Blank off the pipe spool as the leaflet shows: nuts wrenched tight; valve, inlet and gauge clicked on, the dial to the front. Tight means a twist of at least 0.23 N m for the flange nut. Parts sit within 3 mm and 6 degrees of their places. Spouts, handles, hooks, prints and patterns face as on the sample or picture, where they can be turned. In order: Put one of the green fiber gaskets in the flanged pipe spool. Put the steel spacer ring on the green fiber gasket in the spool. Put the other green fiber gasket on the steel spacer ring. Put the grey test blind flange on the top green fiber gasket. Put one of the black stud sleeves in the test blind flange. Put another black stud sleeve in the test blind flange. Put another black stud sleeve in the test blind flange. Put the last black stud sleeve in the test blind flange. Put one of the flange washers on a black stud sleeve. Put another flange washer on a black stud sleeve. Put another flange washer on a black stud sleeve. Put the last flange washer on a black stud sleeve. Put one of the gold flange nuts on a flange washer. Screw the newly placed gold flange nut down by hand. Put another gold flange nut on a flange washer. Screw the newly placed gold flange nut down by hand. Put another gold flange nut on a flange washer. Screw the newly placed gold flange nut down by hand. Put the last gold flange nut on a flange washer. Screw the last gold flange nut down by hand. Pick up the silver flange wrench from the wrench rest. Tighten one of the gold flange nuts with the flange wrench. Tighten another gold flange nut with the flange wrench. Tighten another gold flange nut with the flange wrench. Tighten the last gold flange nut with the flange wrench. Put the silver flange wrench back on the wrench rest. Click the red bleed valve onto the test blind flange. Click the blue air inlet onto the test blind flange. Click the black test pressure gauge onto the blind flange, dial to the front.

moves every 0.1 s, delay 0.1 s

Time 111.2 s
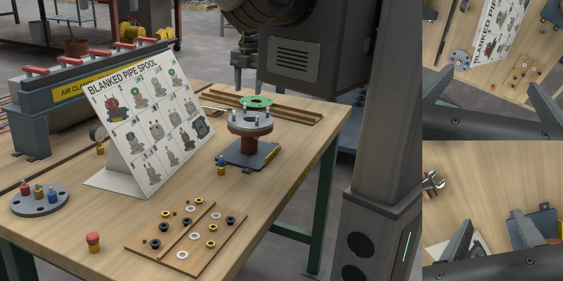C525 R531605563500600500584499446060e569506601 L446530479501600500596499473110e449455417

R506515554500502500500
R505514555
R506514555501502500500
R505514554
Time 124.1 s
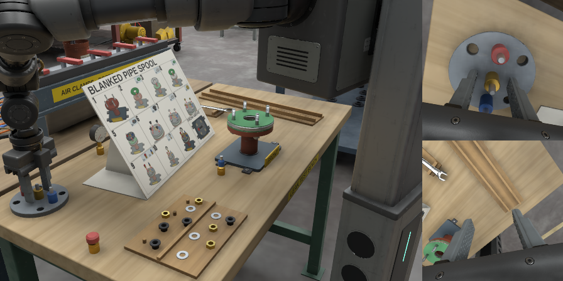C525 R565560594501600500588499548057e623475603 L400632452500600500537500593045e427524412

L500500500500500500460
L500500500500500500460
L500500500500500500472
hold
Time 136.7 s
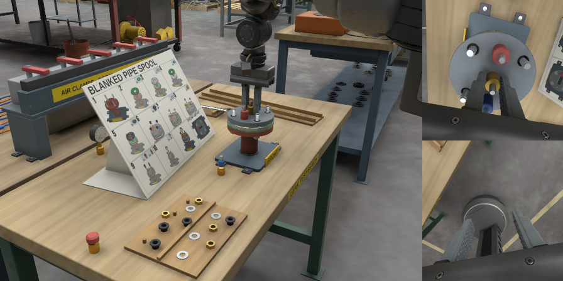C525 R640560545500600500594500535057e699475546 L529603514500600500413500549021e514508460

hold
hold
hold
hold
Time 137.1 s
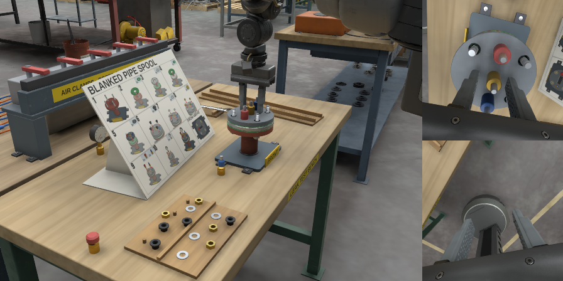C525 R640560545500600500594500535057e699475546 L530602514500600500413500549041e514508460

L499495499e501493500
L500483499
L499473497500501500491
L496468492
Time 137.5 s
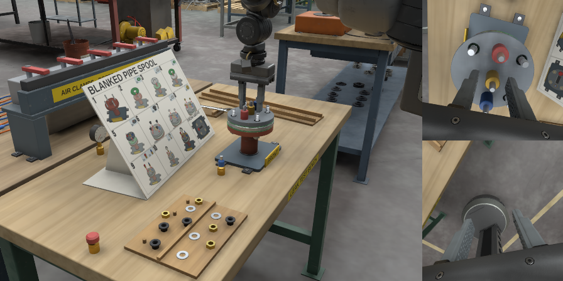C525 R640560545500600500594500535057e699475546 L529600514500600500413500549041e514505460

L489476482500502500500
L482494469500504500500
L477511458500506500500
L477518453500506500500e466505465
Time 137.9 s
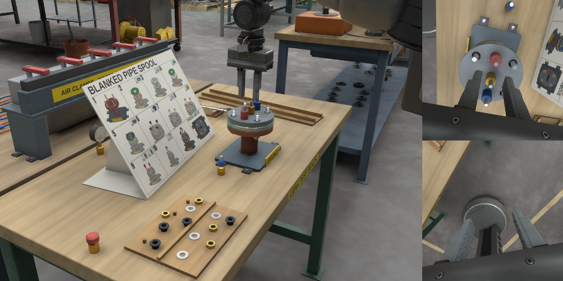C525 R640560545500600500594500535057e699475546 L526591507500600500415500552032e508499453

L479520452500506499500e469504464
L482520451500506500500e471506463
L485519451499506500500
L488519450499506500500
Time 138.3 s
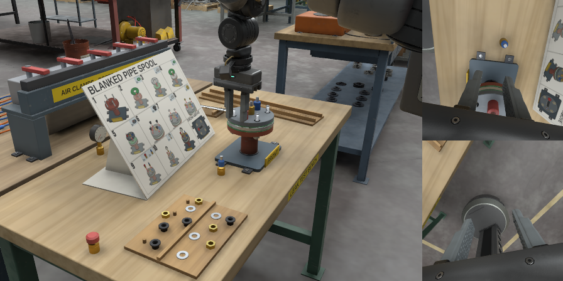C525 R640560545500600500594500535057e699475546 L517599487500600501420499559032e495501437

L490520450500506500500
L492520448500506500500
L494520448500507500500
L497519448500507500500
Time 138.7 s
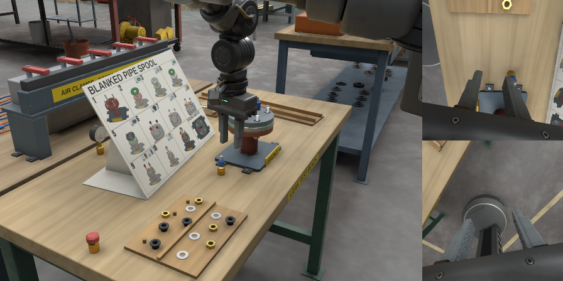C525 R640560545500600500594500535057e699475546 L513607466500600500425499566032e486507421

L499519448499506500500
L498519448499506500500e487521455
L498520449500506500500
L498519451500505500500
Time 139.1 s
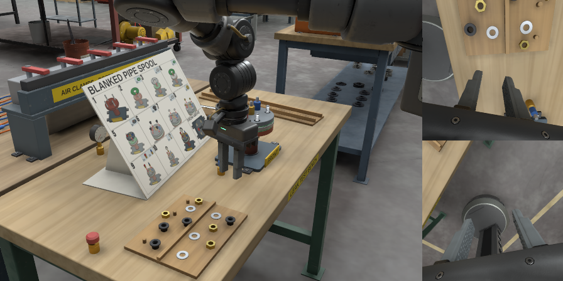C525 R640560545500600500594500535057e699475546 L513615444500600500432500573032e480514404

L499518462500504500500
L499519477e499520476
L500516492e501518490
L500508498499500500500e500509497
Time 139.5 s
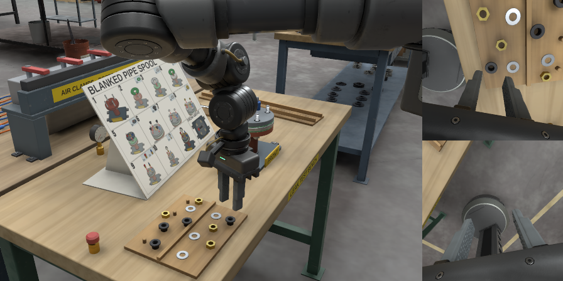C525 R640560544500600500594500535057e699475546 L512623429500600501436499577032e479522389

hold
L500500500
hold
hold
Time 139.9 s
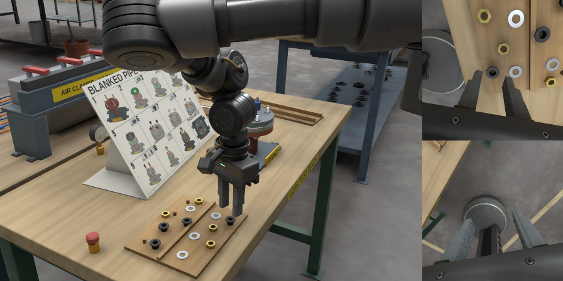C525 R640560545500600500594500535057e699475546 L512626428500600500436500577032e479524389

hold
L500500501
L499500502
hold
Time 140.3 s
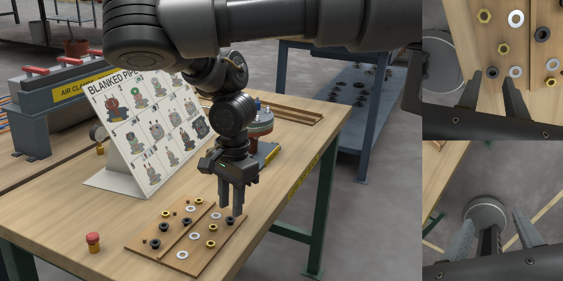C525 R640560545500600500594500535057e699475546 L512626428500600500436500577032e479524389

hold
L500500500
hold
L500501500
L501507499
L501513498
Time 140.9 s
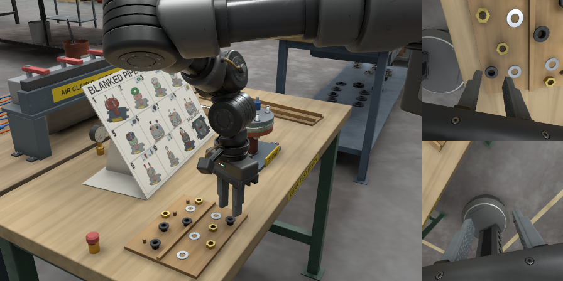C525 R640560545500600500594500535057e699475546 L512626429500600500436500577032e479524389

L500514498
L500512499
L500507500
hold
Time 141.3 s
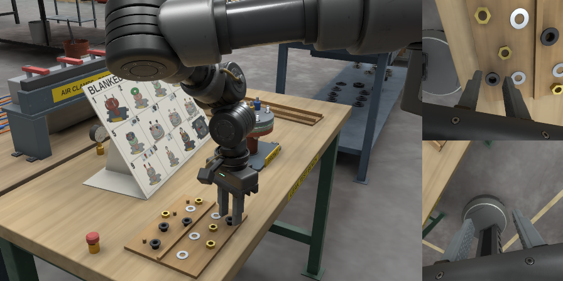C525 R640560545500600500594500535057e699475546 L512632428500600500436500577032e479528389

hold
L500500500500500500496
hold
L500500500500500500496
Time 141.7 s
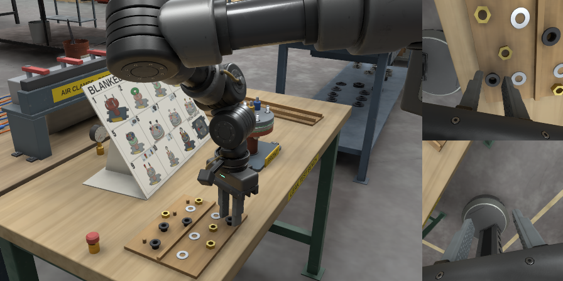C525 R640560545500600500594500535057e699475546 L512632428500600500436500577028e479528390

L500500500500500500496
L500500500500500500496
L500500500500500500496
L500499500500500500496
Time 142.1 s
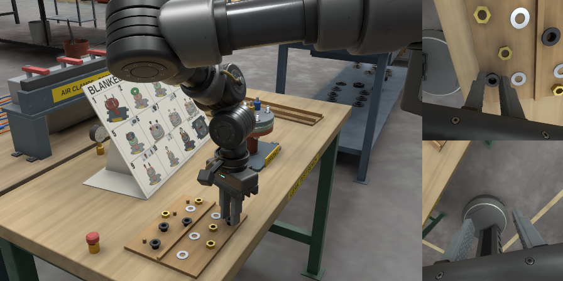C525 R640560545500600500594500535057e699475546 L512632428500600500436500577020e479528390

hold
L500500500500500500496
hold
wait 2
L501489501
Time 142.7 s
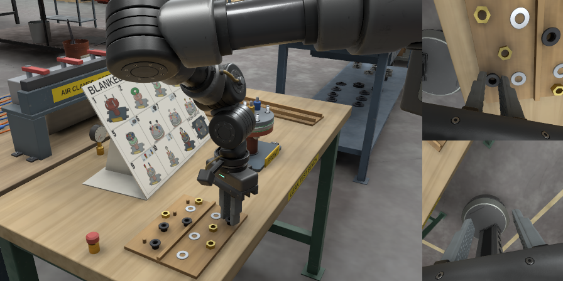C525 R640560545500600500594500535057e699475546 L512632428500600500436500577020e479528390

L502478505500501500500
L506472518500502500500
L510472533500504500500
L513474543500505500500e505481545
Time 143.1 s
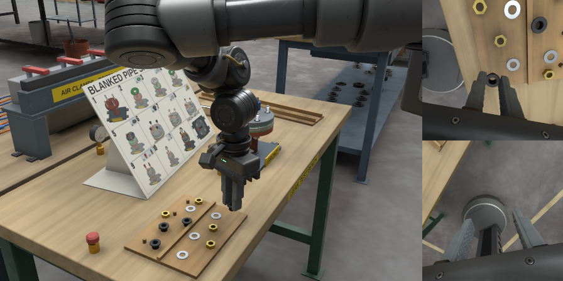C525 R640560544500600500594500535057e699475546 L514623433500600500438500578020e479524392

L514476548500505500500e508480549
L514477548500505500500
L515477547500506500500
L515477547500506500500
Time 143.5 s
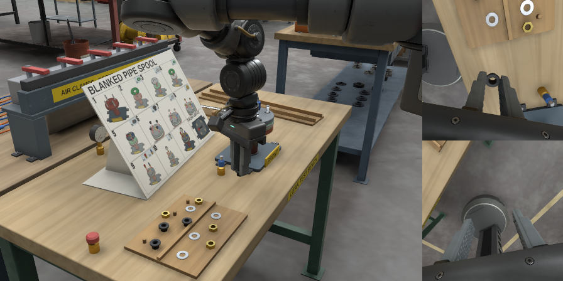C525 R640560545500600500594500535057e699475546 L519613453500600500444500583020e482516411

L514477547500505500500
L514477547500505500500
L514476548501505500500
L515477548501506500500e524481536
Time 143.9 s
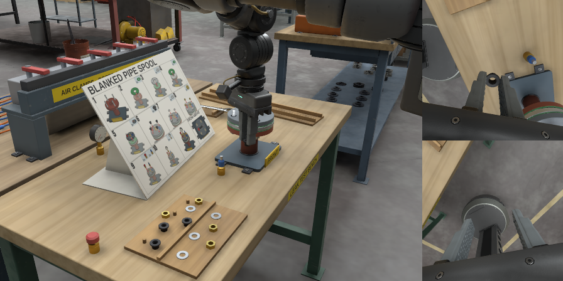C525 R640560545500600500594500535057e699475546 L524604472500600500450500587020e488510428

L514477547500506500500e526479535
L514477547500505500500e530475535
L514479545500505500500e531476532
L512485538501504500500
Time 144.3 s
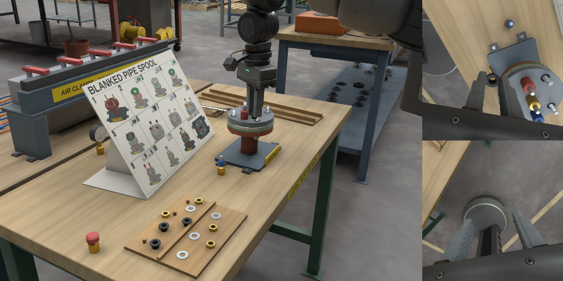C525 R640560545500600500594500535057e699475546 L530594492500600500457500590020e499502443

L508495527501503500500
L504506515
L501514505500501500500
L499512500
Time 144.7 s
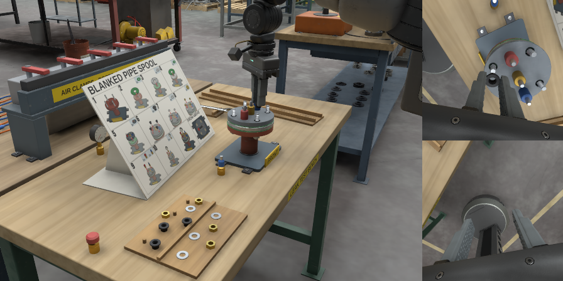C525 R640560545500600500594500535057e699475546 L533593502500600500461500592020e507499452

hold
hold
hold
hold
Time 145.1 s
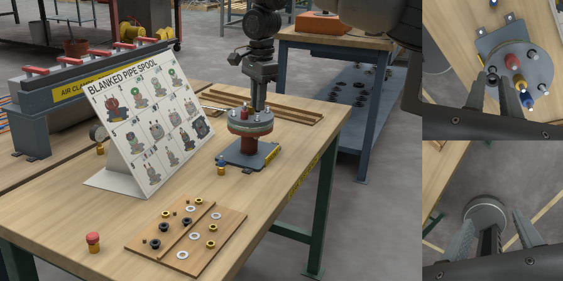C525 R640560545500600500594500535057e699475546 L532595502500600500461500592020e507501452

L500503500
L500507500
L500509500
L500510500
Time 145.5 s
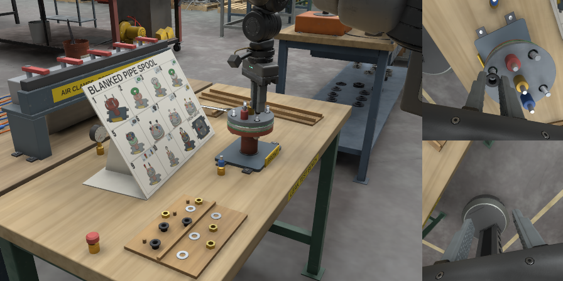C525 R640560545500600500594500535057e699475546 L532597502500600500461500592020e507502452

L500512500
L500513499
L500512499
L500510500
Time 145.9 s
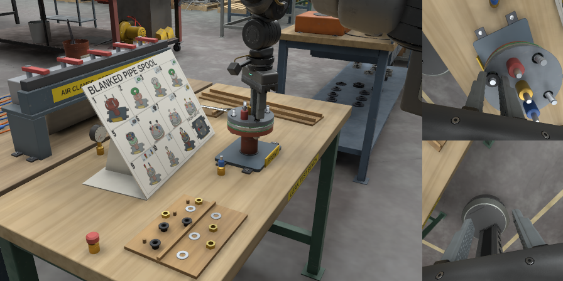C525 R640560545500600500594500535057e699475546 L532602502500600500461500592020e507505453

L500506500
hold
hold
L500500500500500500510
hold
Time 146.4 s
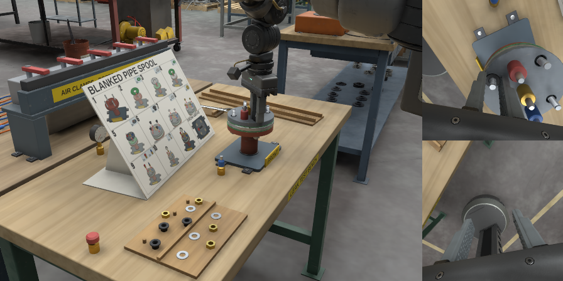C525 R640560545500600500594500535057e699475546 L532604502500600500461500592020e507507453

hold
hold
L500498499
L500487499
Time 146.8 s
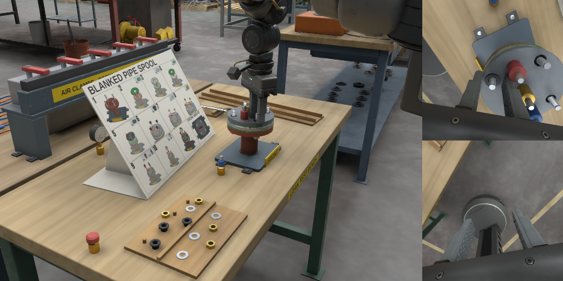C525 R640560545500600500594500535057e699475546 L532604502500600500461500592030e507507454

L499476499
L495470493
L490473483
L482489470e478487473
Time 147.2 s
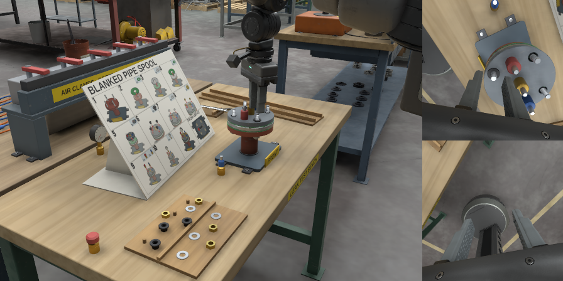C525 R640560545500600500594500535057e699475546 L531595500500600500461500592030e506502451

L475508458
L470519452500499500500
L469521451
L470521452
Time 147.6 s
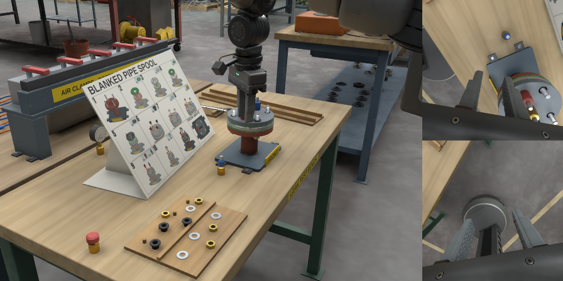C525 R640560545500600500594500535057e699475546 L521598483500600501460499592030e495501438

L472521452e475510456
L472521452499499500500
L471520453
L471520453
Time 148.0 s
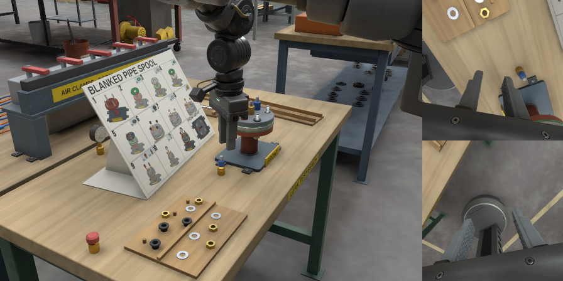C525 R640560545500600500594500535057e699476546 L510606463500600500460500591030e485506419

L470521452
L471521452500499500500e487519444
L471520453e491519444
L472520454
